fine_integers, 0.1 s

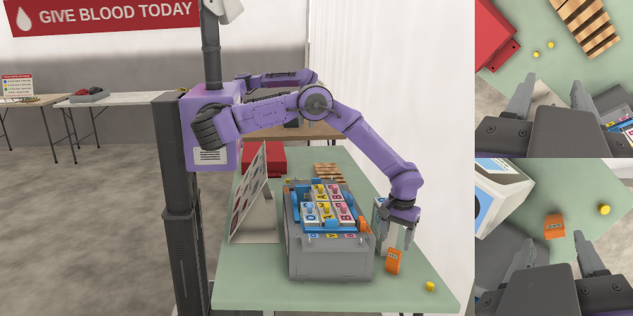R 608 -272 119, 0 0 -100, 74 -67 0, 58. L 420 379 316, 0 0 -100, 64 -77 0, 54. Base. Camera 215 -1118 724, -8 93 -36, 100 7 -5
60793,-27235,11904,-28684,-12800,-71,5775,42016,37875,31637,-29526,-10703,-61,5367,0,0,0

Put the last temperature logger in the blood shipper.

60858,-27309,9793,-28631,-12926,69,5775,42027,37866,31632,-29523,-10701,-57,5367,24,0,-2
